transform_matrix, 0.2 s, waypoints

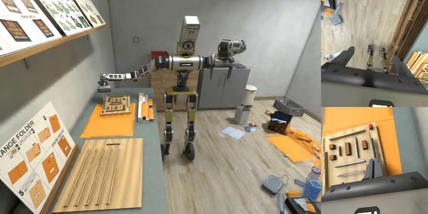R 135 -716 913, 62 7 -78, 12 -99 0, 3. L 464 155 1226, 0 0 -100, 0 -100 0, 110. Base. Camera 1553 -327 1603, -88 7 -48, 7 100 2
right matrix: 0.779 0.116 0.616 0.135 0.090 -0.993 0.073 -0.716 0.620 -0.001 -0.785 0.913; gripper: 0.003
left matrix: 1.000 0.002 0.000 0.464 0.002 -1.000 -0.001 0.155 0.000 0.001 -1.000 1.226; gripper: 0.110
base: 0.000 0.000 0.000

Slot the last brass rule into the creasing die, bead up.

right matrix: 0.779 0.116 0.616 0.135 0.090 -0.993 0.072 -0.716 0.620 -0.001 -0.785 0.905; gripper: 0.000
